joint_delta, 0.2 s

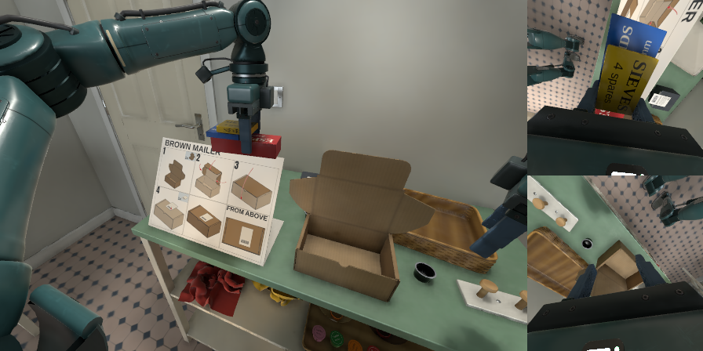R joints 136 44 -123 103 123 -77 -13, 451 -196 271, 7 13 -99, -87 49 0, 70. L joints 128 37 -108 80 118 -100 -42, 495 222 340, 0 1 -100, 99 13 1, 49. Torso joints 406. Base. Camera 113 35 508, 79 33 -51, 38 -92 0

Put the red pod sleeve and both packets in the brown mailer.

R499498500499500500500500 L500500500499500500499492 B503493504
